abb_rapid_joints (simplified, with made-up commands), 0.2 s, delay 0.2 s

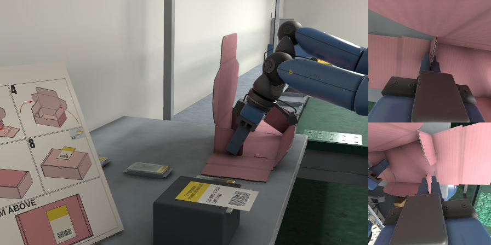R joints 7 4 103 25 -103 -9, 478 -172 85, 11 40 -91, 18 -91 -38, 12. L joints -25 0 97 -14 -76 33, 499 78 24, 43 5 -90, 13 -99 0, 7. Torso joints 739. Base. Camera 158 1086 358, 41 -87 -25, -90 -43 2
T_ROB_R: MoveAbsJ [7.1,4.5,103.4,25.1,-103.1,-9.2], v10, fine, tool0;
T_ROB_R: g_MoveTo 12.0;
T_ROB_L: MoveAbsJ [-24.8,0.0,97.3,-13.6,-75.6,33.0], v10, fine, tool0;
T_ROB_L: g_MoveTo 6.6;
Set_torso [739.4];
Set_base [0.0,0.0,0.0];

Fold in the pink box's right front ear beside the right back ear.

T_ROB_R: MoveAbsJ [0.2,-5.0,115.5,13.1,-84.7,-7.0], v300, fine, tool0;
T_ROB_R: g_MoveTo 31.8;
T_ROB_L: MoveAbsJ [-24.7,0.0,96.1,-13.4,-74.9,32.7], v30, fine, tool0;
T_ROB_L: g_MoveTo 5.3;
Set_base [0.2,0.1,0.0];
